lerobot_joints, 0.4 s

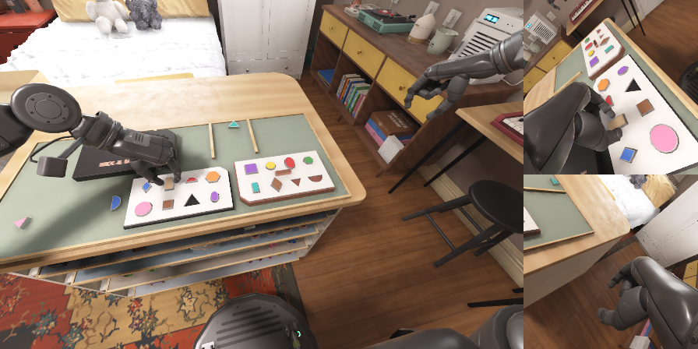R joints 76 82 -40 87 99 -82 -21, 474 -497 145, -1 0 -100, 90 43 -1, 24, tips 15 20 124, 15 74 126, 6 43 74, -10 40 66, -22 39 60. L joints 98 51 -86 105 113 -64 -40, 457 125 37, -1 -1 -100, -1 100 -1, 10, tips 15 -29 125, 15 -64 126, 7 -45 63, -11 -43 56, -22 -41 51. Torso joints 184. Base. Camera 152 -19 418, 58 -16 -80, -22 -98 3
{"right_j1.pos": 76.4, "right_j2.pos": 82.2, "right_j3.pos": -40.5, "right_j4.pos": 87.1, "right_j5.pos": 98.8, "right_j6.pos": -82.5, "right_j7.pos": -20.5, "right_grip.pos": 25, "right_thumb_x.pos": 15.3, "right_thumb_y.pos": 19.7, "right_thumb_z.pos": 124.3, "right_index_x.pos": 15.4, "right_index_y.pos": 74.1, "right_index_z.pos": 125.7, "right_middle_x.pos": 6.5, "right_middle_y.pos": 43.0, "right_middle_z.pos": 73.7, "right_ring_x.pos": -10.0, "right_ring_y.pos": 39.8, "right_ring_z.pos": 65.6, "right_little_x.pos": -21.6, "right_little_y.pos": 39.3, "right_little_z.pos": 59.6, "left_j1.pos": 98.1, "left_j2.pos": 51.0, "left_j3.pos": -85.6, "left_j4.pos": 105.0, "left_j5.pos": 113.5, "left_j6.pos": -63.7, "left_j7.pos": -39.8, "left_grip.pos": 11, "left_thumb_x.pos": 15.5, "left_thumb_y.pos": -29.2, "left_thumb_z.pos": 124.6, "left_index_x.pos": 15.3, "left_index_y.pos": -64.0, "left_index_z.pos": 125.9, "left_middle_x.pos": 6.8, "left_middle_y.pos": -45.1, "left_middle_z.pos": 62.5, "left_ring_x.pos": -10.5, "left_ring_y.pos": -43.2, "left_ring_z.pos": 55.6, "left_little_x.pos": -22.0, "left_little_y.pos": -41.5, "left_little_z.pos": 50.7, "t1.pos": 184.3, "forward.pos": 0.0, "left.pos": 0.0, "turn_left.pos": 0.0}

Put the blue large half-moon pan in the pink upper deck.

{"right_j1.pos": 76.4, "right_j2.pos": 82.2, "right_j3.pos": -40.5, "right_j4.pos": 87.2, "right_j5.pos": 98.8, "right_j6.pos": -82.5, "right_j7.pos": -20.5, "right_grip.pos": 25, "right_thumb_x.pos": 15.4, "right_thumb_y.pos": 20.3, "right_thumb_z.pos": 124.3, "right_index_x.pos": 15.4, "right_index_y.pos": 73.8, "right_index_z.pos": 125.7, "right_middle_x.pos": 6.5, "right_middle_y.pos": 43.2, "right_middle_z.pos": 73.5, "right_ring_x.pos": -9.9, "right_ring_y.pos": 39.6, "right_ring_z.pos": 65.4, "right_little_x.pos": -21.3, "right_little_y.pos": 38.7, "right_little_z.pos": 58.8, "left_j1.pos": 102.5, "left_j2.pos": 55.9, "left_j3.pos": -87.5, "left_j4.pos": 110.6, "left_j5.pos": 109.5, "left_j6.pos": -60.2, "left_j7.pos": -25.9, "left_grip.pos": 14, "left_thumb_x.pos": 15.2, "left_thumb_y.pos": -26.9, "left_thumb_z.pos": 124.6, "left_index_x.pos": 15.3, "left_index_y.pos": -66.9, "left_index_z.pos": 125.9, "left_middle_x.pos": 6.8, "left_middle_y.pos": -43.0, "left_middle_z.pos": 71.0, "left_ring_x.pos": -10.4, "left_ring_y.pos": -41.1, "left_ring_z.pos": 61.3, "left_little_x.pos": -22.1, "left_little_y.pos": -40.2, "left_little_z.pos": 54.9, "t1.pos": 184.4, "forward.pos": 0.0, "left.pos": 0.1, "turn_left.pos": 0.0}
